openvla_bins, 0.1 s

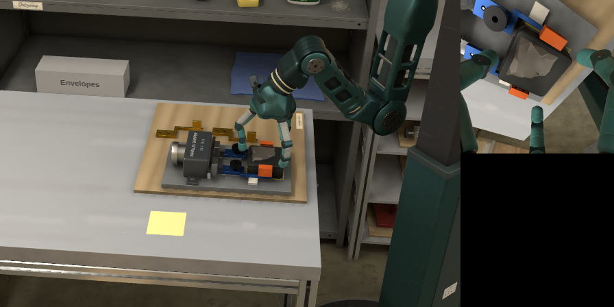R 88 -14 1708, -4 83 55, 100 7 -4, 103, tips 0 -60 152, 52 30 153, -52 30 152. Base. Camera 1925, 3 -83 -56

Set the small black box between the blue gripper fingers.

128 118 121 128 127 129 178 128 128 128 128 128 128 128 128 128 128 128 128
